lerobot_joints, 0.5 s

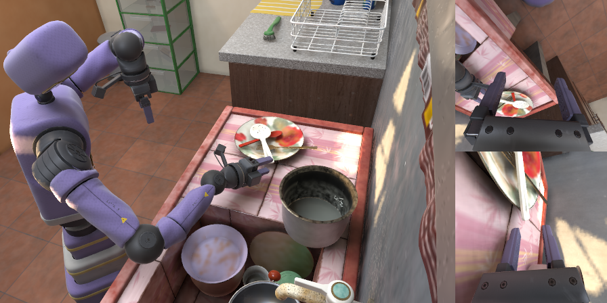R joints 41 49 -42 97 9 -27 144, 535 -202 48, 94 19 -27, 28 -1 96, 30. L joints 116 11 -68 103 113 -109 100, 276 -25 219, 0 0 -100, 0 100 0, 68. Torso joints 256. Camera 207 -798 721, 26 70 -67, 91 -41 -8
{"right_j1.pos": 40.7, "right_j2.pos": 49.3, "right_j3.pos": -41.5, "right_j4.pos": 97.5, "right_j5.pos": 9.0, "right_j6.pos": -27.5, "right_j7.pos": 143.6, "right_grip.pos": 44, "left_j1.pos": 115.7, "left_j2.pos": 10.7, "left_j3.pos": -68.2, "left_j4.pos": 103.3, "left_j5.pos": 113.4, "left_j6.pos": -109.3, "left_j7.pos": 99.9, "left_grip.pos": 100, "t1.pos": 256.4}

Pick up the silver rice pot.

{"right_j1.pos": 55.5, "right_j2.pos": 61.9, "right_j3.pos": -43.6, "right_j4.pos": 110.2, "right_j5.pos": 40.7, "right_j6.pos": -54.5, "right_j7.pos": 137.6, "right_grip.pos": 50, "left_j1.pos": 115.7, "left_j2.pos": 10.8, "left_j3.pos": -68.2, "left_j4.pos": 103.2, "left_j5.pos": 113.4, "left_j6.pos": -109.3, "left_j7.pos": 99.8, "left_grip.pos": 100, "t1.pos": 256.4}
